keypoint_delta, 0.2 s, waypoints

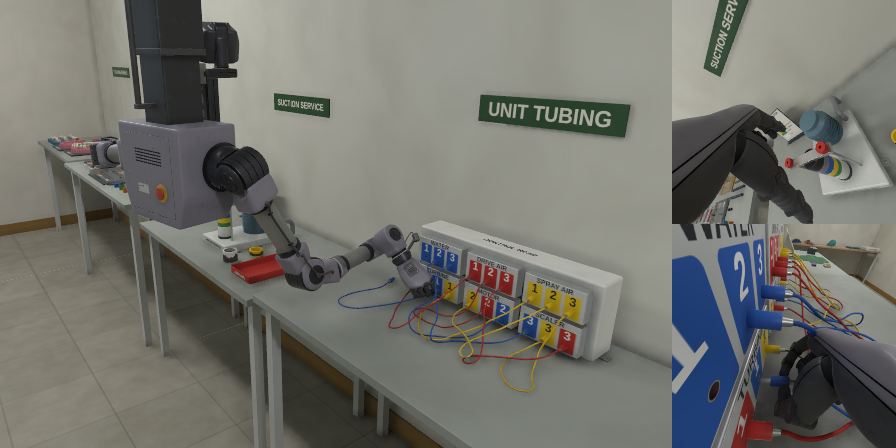R 301 706 1475, 40 88 27, 40 9 -91, 2, tips 14 34 108, 22 56 110, 5 45 63, -12 43 56, -28 40 51. L -481 431 2037, -20 94 29, -55 14 -82, 96, tips 15 12 123, 26 -105 124, 5 -106 125, -16 -106 122, -40 -102 103. Base. Camera 730, 0 31 95, 100 -1 0

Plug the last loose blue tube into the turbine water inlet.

R504500503502501495499500503t502505498i499495497m500500500r500500500l500500500 L500500500 B500500500
